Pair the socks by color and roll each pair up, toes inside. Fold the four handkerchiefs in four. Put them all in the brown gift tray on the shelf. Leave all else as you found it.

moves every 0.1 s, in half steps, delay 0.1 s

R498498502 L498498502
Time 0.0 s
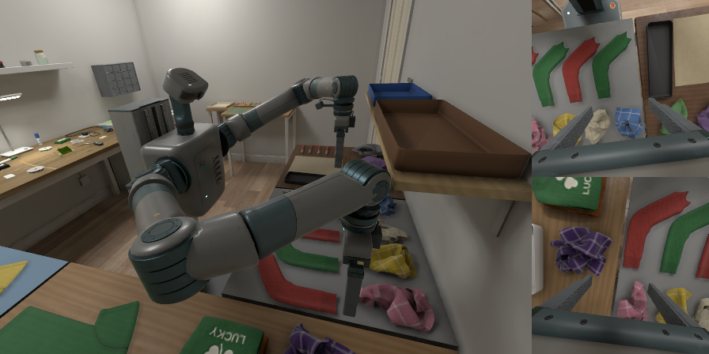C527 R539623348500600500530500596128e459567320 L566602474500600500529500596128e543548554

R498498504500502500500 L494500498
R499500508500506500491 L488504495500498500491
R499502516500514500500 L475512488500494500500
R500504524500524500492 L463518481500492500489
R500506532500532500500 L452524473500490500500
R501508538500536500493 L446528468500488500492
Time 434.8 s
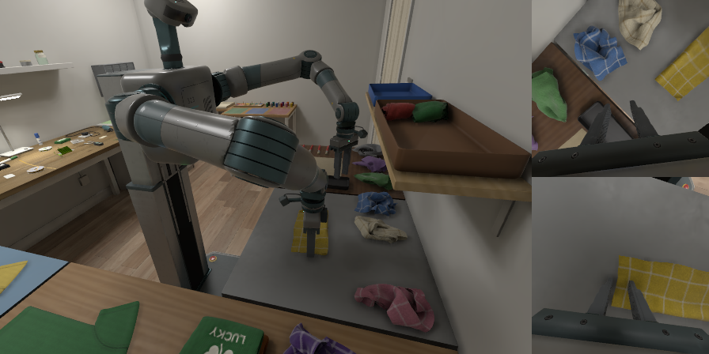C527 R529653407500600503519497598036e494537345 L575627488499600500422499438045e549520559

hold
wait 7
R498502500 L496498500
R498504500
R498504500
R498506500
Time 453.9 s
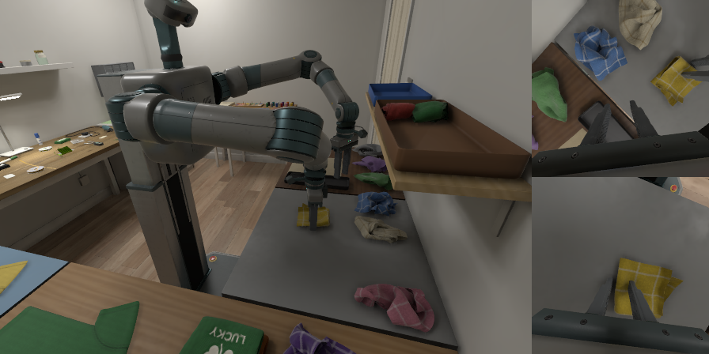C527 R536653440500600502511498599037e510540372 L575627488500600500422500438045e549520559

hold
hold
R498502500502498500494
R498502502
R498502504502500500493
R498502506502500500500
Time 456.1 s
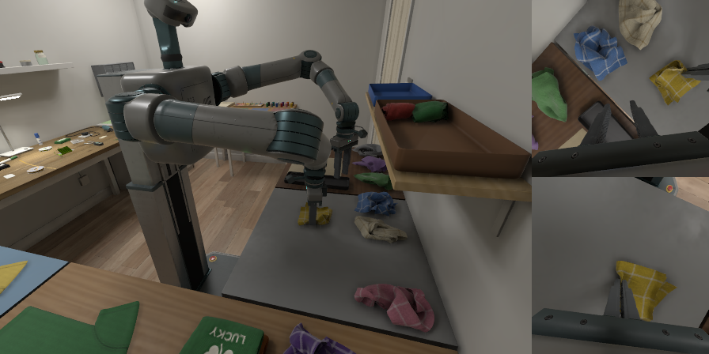C527 R537653444500600505510495599003e511541373 L575627488500600500422500438045e549520559

hold
hold
hold
R498500498500500500495
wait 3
R498498498
R498490500
R500478504498502498500
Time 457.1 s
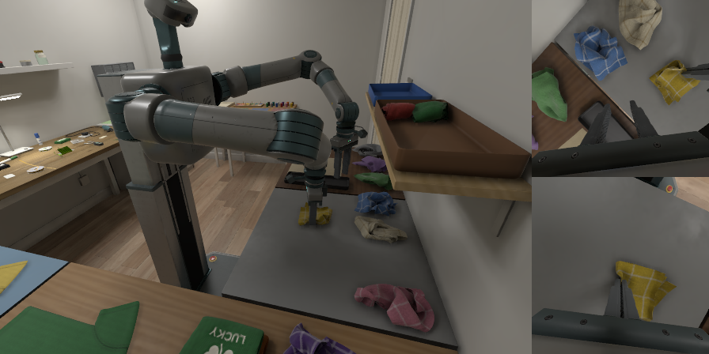C527 R537653444500600505510495599002e511541373 L575627488500600500422500438045e549520559

R501460508496504498500
R501446512494504500500
R501436514494504500500
R503430512494506500500
R505430510496506500500
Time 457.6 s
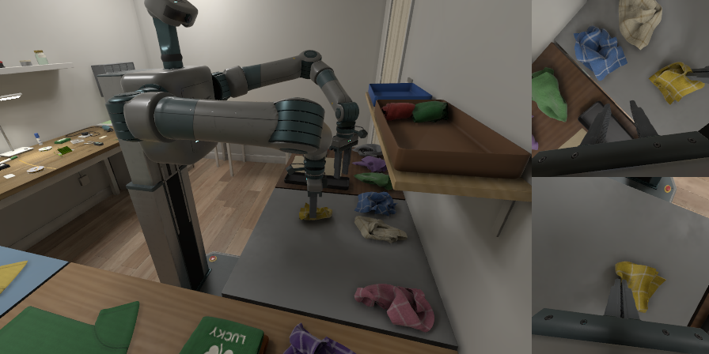C527 R538643446501600501513499599002e512533376 L575627488500600500422500438045e549520559

R504430506498506500500
R504430506500504500500
R504430506500504500500e496456500
R504430506500504500500e496456502
R504434506500504500500e496460504
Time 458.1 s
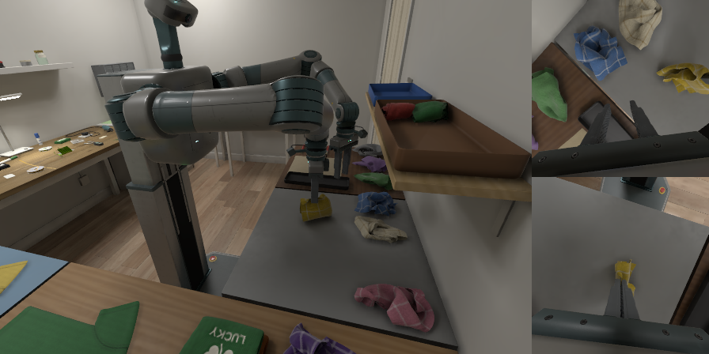C527 R539628448501600500517500599002e511523376 L575627488499600500422500438045e549520559

R502448504500504500500
R500462502
hold
R500490498
hold
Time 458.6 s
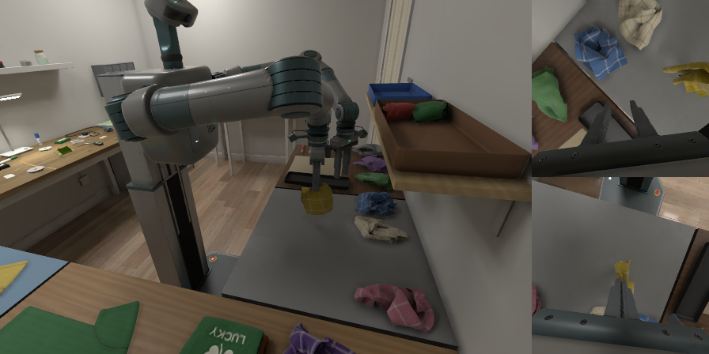C527 R540619449501600500519500598002e511518376 L575627488499600500422500438045e549520559

hold
hold
hold
hold
hold
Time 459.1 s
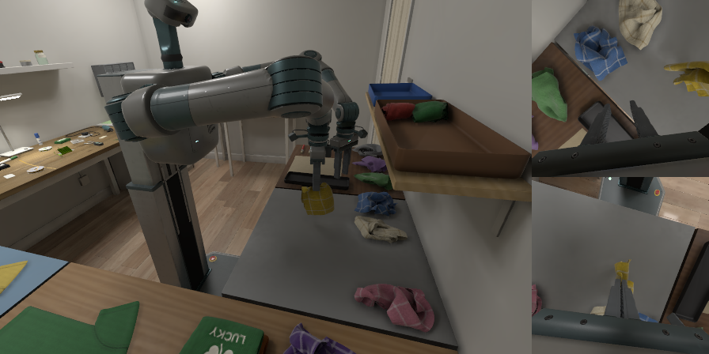C527 R540619449501600500519500598002e511518376 L575627488500600500422500438045e549520559

hold
hold
hold
hold
hold
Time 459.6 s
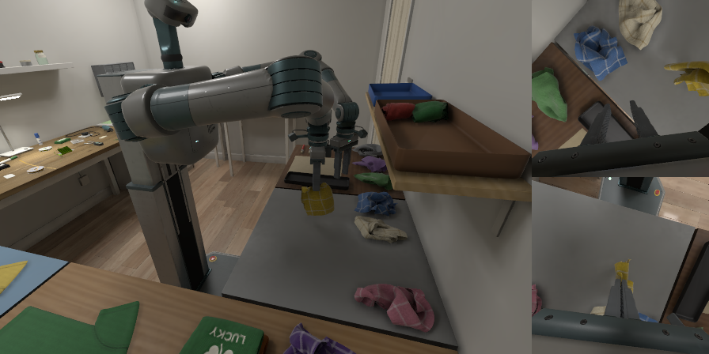C527 R540619449501600500519500598002e511518376 L575627488500600500422500438045e549520559

hold
hold
hold
hold
hold
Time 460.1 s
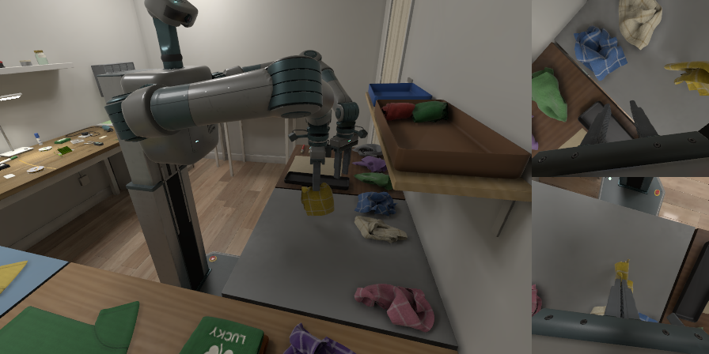C527 R540619449501600500519500598002e511518376 L575627488500600500422500438045e549520559

hold
hold
hold
R496502496504502500500
R496506494506502500500
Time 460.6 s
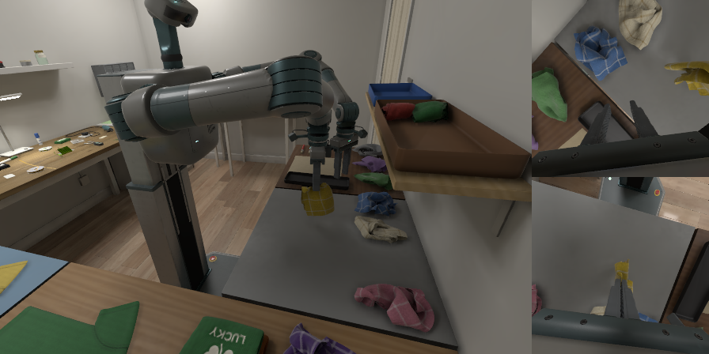C527 R540619449501600500519500598002e511518376 L575627488500600500422500438045e549520559

R493514488512500499500
R493518484514500497500
R491522483518500497500
R491524483516500497500
R491528483512500499500
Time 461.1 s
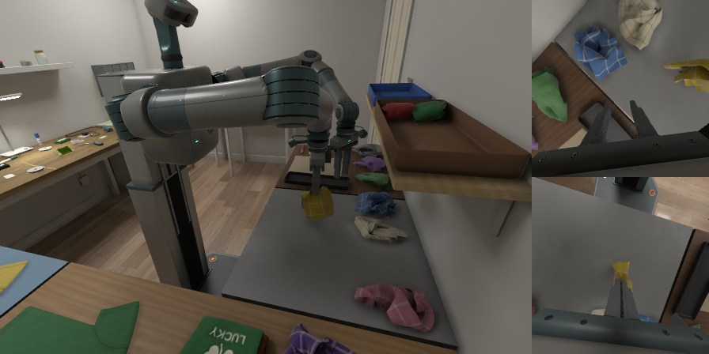C527 R539622446502600508519492598002e508522369 L575627488500600500422500438045e549520559

R493528486
R496528494
R498528502496500500500
R501528508492500501500
R501526512490500501500
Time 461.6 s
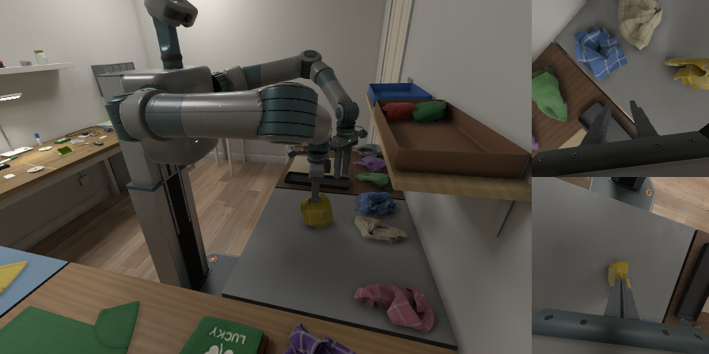C527 R539629444502599512519488597002e507528365 L575627488500600500422500438045e549520559

R501520514492500501500
R501514510494500500500
hold
R500502500
hold
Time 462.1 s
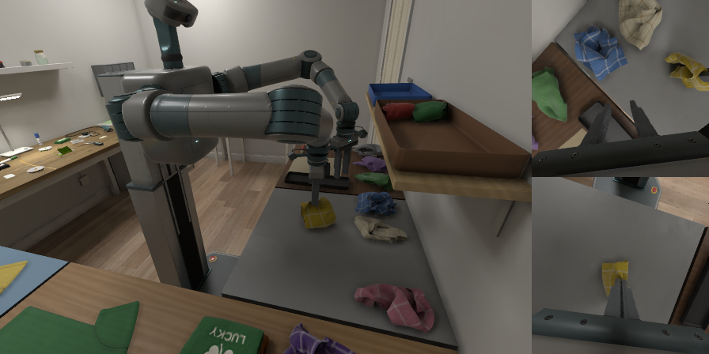C527 R539633447501600507519493598002e510530370 L575627488500600500422500438045e549520559

hold
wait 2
R496498496
R493498490504502498500
R493500480506502498500e486502469
R490502471510500497500e479502457
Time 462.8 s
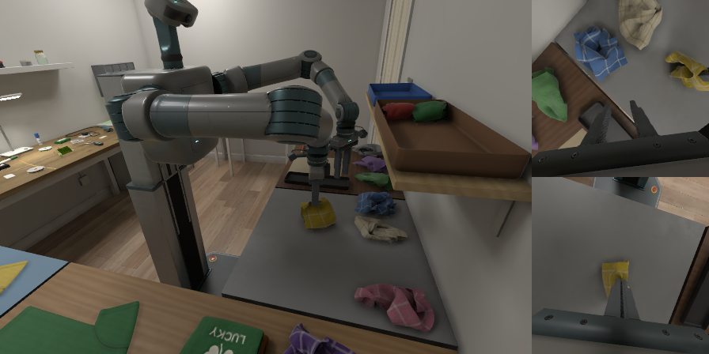C527 R539633446502600508520492598002e509530370 L575627488499600500422500438045e549520559

R488502467512500497500e474504450
R485502465512500497500e470512444
R485504465514500497500
R488510467514500497500
R490516469516500497500
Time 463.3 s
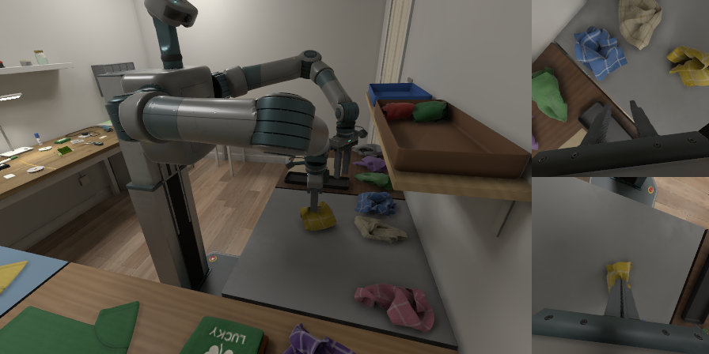C527 R537635438504598518519482596002e502532356 L575627488500600500422500438045e549520559

R490520471516500497500
R488522471518500497500
R488522471518500495500
R488522473518500497500
R490522473518500497500
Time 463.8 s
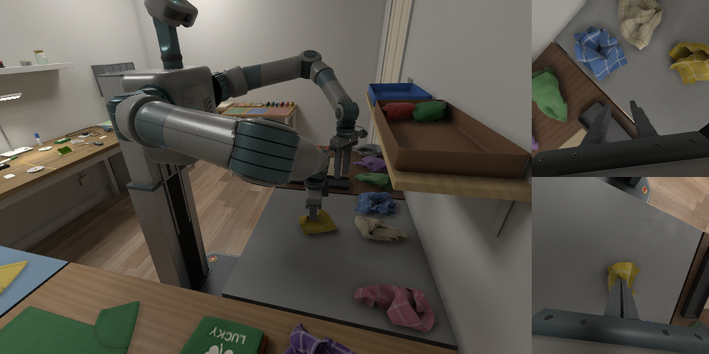C527 R535640432507595530519469593002e493539344 L575627488500600500422500438045e549520559

R490524475516500497500
R490526475516500495500
R490530477516500495500
R492530478516500497500
R491530481516500497500
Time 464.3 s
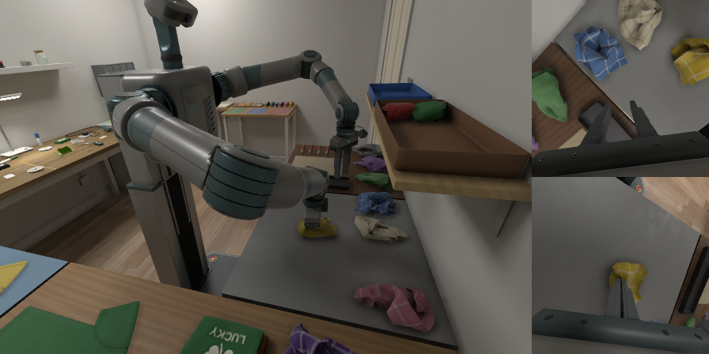C527 R533646426509590542517457589002e484547335 L574627488500600500422500438045e549520559

R493526482514500497500
R493520486510500497500e477520484
R495512492508500497500
R498506496
R498502498
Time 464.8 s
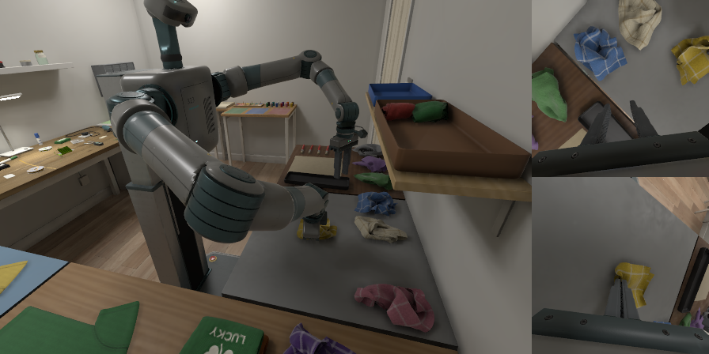C527 R532650423510587549517450585002e478552332 L574627488500600500422500438045e549520559

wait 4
R498498502
R498498504
hold
hold
hold
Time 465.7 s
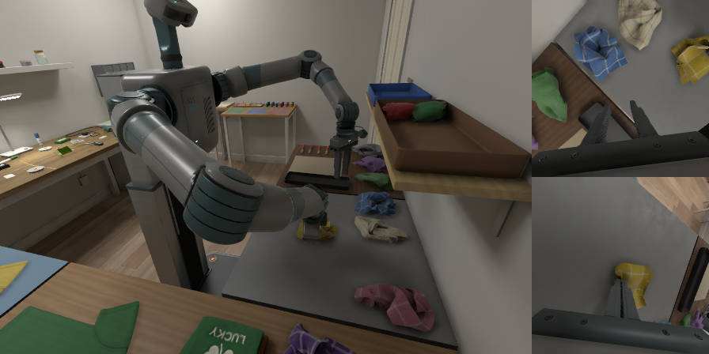C527 R532650424510587549517450585002e478552332 L574627488500600500422500438045e549520559

R498498498496500502510 L496498498500504500500
R498498496492500503513 L494500496500508500500
R498496494486500503500 L487500493500514500500
R496494494482500503511 L483502491500520498500
R493490492480502505500 L479502487500526498500
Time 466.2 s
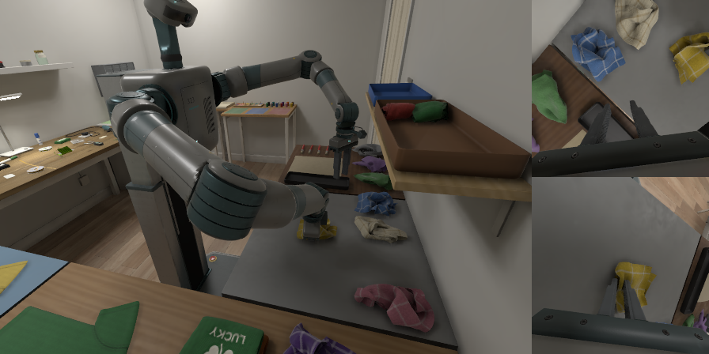C527 R532650423509589544517455588026e481549333 L573627487499600500418500443045e549520559

R493484490480502505505 L477502486500532498500
R493478488484506503500 L470504480500536500500
R493472488490508503504 L466504476500538500497
R493468486496508500500 L464506473500540500500
R495466486500510500504 L464506471500540500500
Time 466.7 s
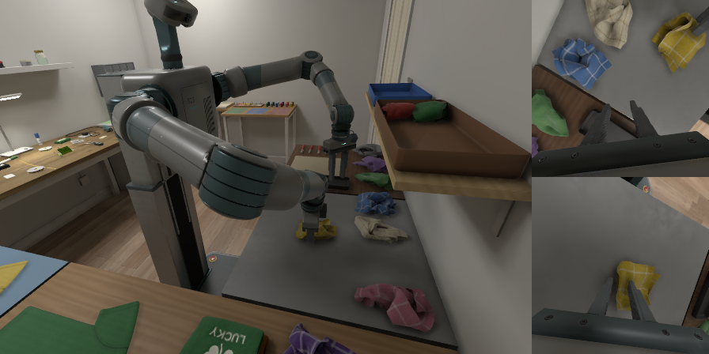C527 R531646421508594533522466591035e484543335 L568628483500600500406500465042e550521556

R495466484500510502500 L464506471500540500500e508504469
R493466484502512504503 L464506473500540500500e508504469
R491466483505516508500 L466508474500540500500e506500473
R490468479509522509500 L468508476500538500500
R490470473513526515500e466490472 L468508476500536500500
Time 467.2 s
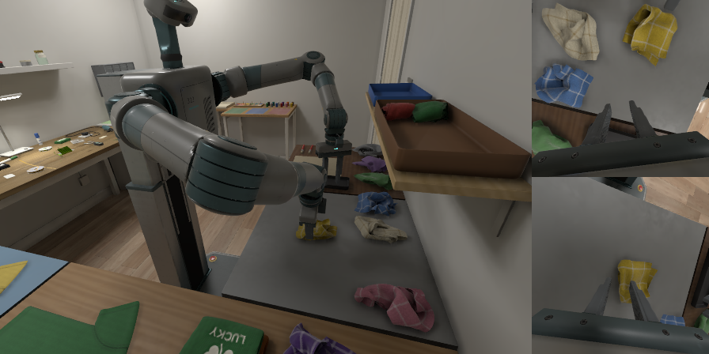C527 R530639417508594534532465588042e479539331 L560630476500600500400500496042e551521550

R488472469515530519505 L468506476500534500500
R488474467518532521500 L470506476500532500500
R488476469518532521500 L470508476500532500497
R488476469518532521500 L470508476500532500500
R488474467518532521505 L470508478500534500500
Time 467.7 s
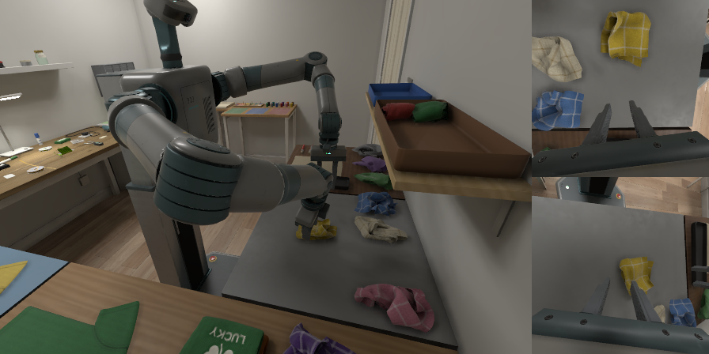C527 R528633410504590544556462573047e470539324 L554632471501600500402500522039e553522544

R488474467518532521500 L472508478498534500500
R488472469518532521500 L472508478498534500500
R490472471517532519500 L472508478500532502500
R490474471519530519503 L472508480500532502500
R488476473521528519500 L474508480500530500500
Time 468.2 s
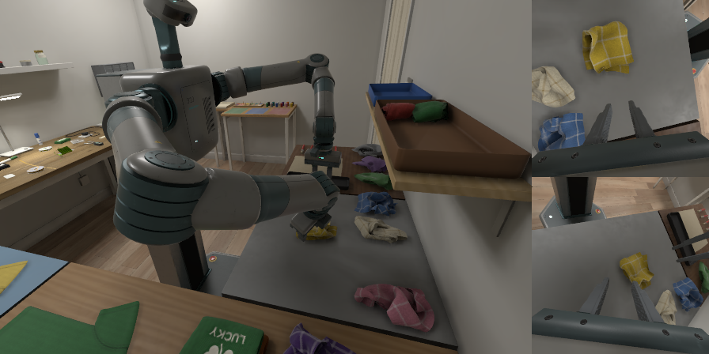C527 R526628402503584555578464551055e459540318 L548634466500600500411500546039e553524538

R488476477525526518500 L477510484500528500500
R489474481527526518500 L479510483500526500500
R491474483529524518500 L481510485500524500500
R489476485529524516500 L483510487500524500500e502506476
R489476485529524516500 L483512487500524500500e502504478
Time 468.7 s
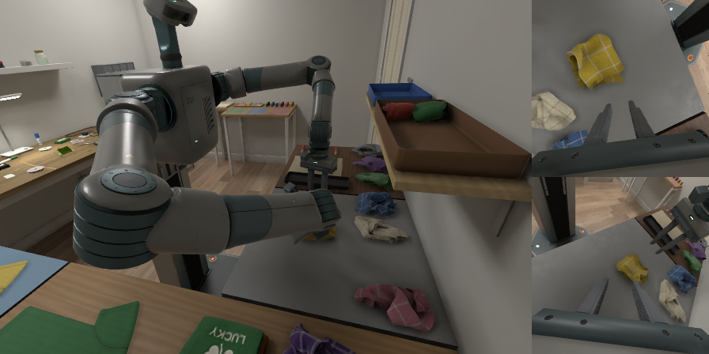C527 R524623397504572570591468527055e448545314 L544637461500600500423500564039e554526533

R489476485529524516500 L483512487500524500500
R491476485531524516503 L481512487500524500497
R491476487531524516500 L483510487500524500500
R491476487531524516500 L481510487498524500500
R489474485529524516500 L483510487498524500500
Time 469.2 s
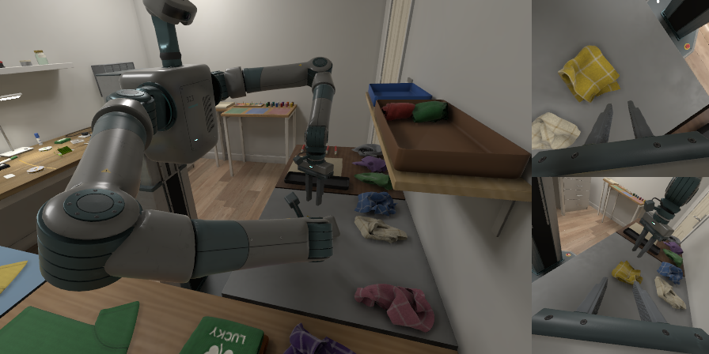C527 R522618393511555583597476503058e439549311 L540639458500600500436500577036e554527528

R489474485529524516500 L481510487500524500500
R489474485529524516500 L483510487500524500500
R489476487531524516500 L481510485500524500500
R491476487529524514500 L483510487500524500500
R491478489527522514503 L485510489500522500500
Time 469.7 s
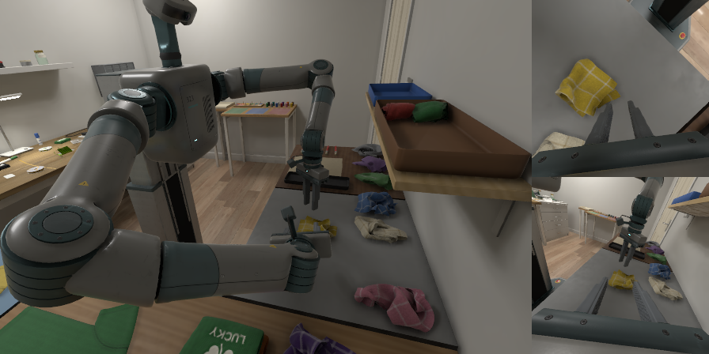C527 R519613389521536591598491481058e429553310 L536642455500600500451500587036e554529524

R493482490521518511500 L487506493500518500500
R494488494515512507500 L492504495498512500500
R496492498508506503500
hold
hold
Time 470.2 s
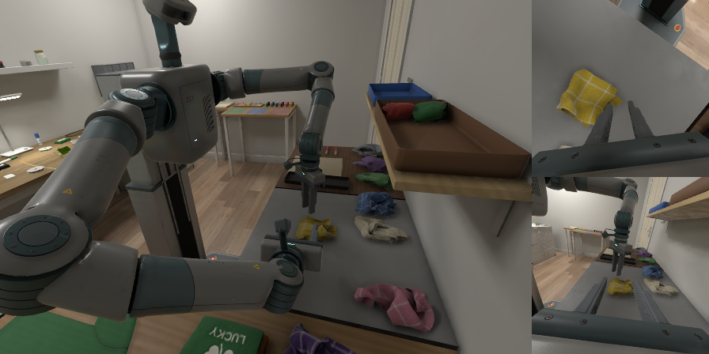C527 R518610387529527592595500470061e424554309 L534644453500600500461500592036e554530522

R500498502 L498498502
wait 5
R498498504 L498500504
hold
hold
L500498504
hold
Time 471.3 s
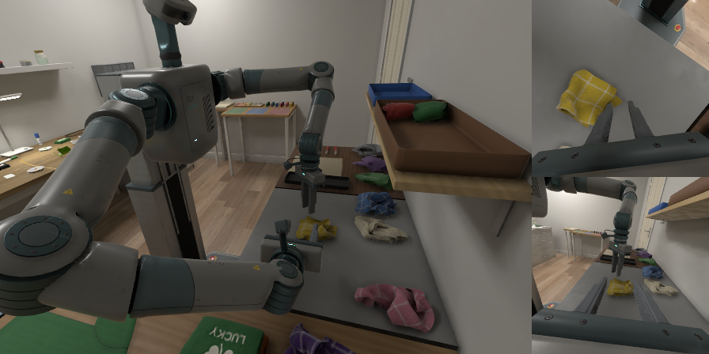C527 R518610387529526592595500470061e424554309 L534644453500600500461500592036e554530522

hold
L498502502500506500500
L498506502500512498500
L498512502500522498500
L498518504500528498500
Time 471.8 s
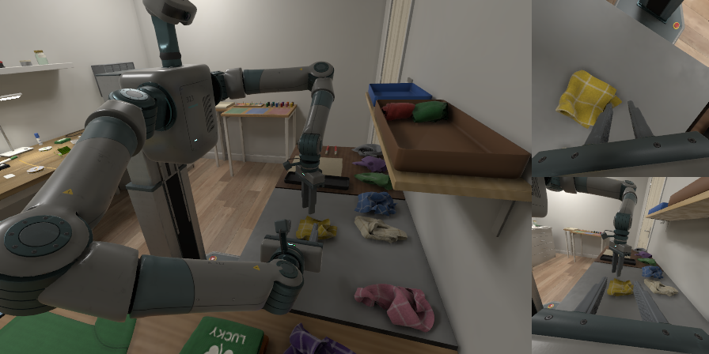C527 R518610387529526592595500470061e424554309 L534644453500600500465500594036e554531522

L496522504500532500500
L496522504498530500500
L498520502498524500500
L498518502498516500497
L498518502
